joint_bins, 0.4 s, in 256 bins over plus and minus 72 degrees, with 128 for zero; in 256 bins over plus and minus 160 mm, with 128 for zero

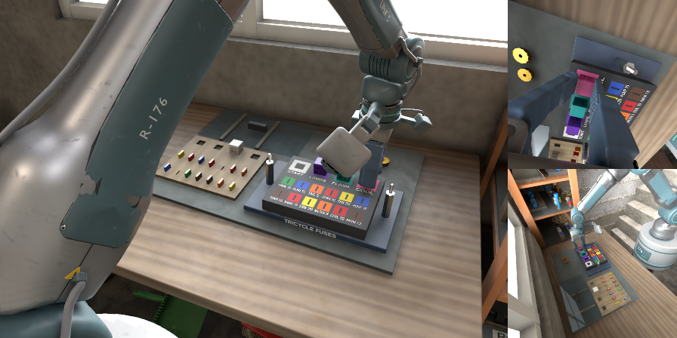R joints 16 42 92 1 46 -106, 604 -166 70, 1 1 -100, -100 1 -1, 24. Torso joints 145. Base. Camera -29 -254 559, 71 38 -60, 44 -89 -4

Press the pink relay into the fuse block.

128 125 128 128 131 128 1 128 128 128 128
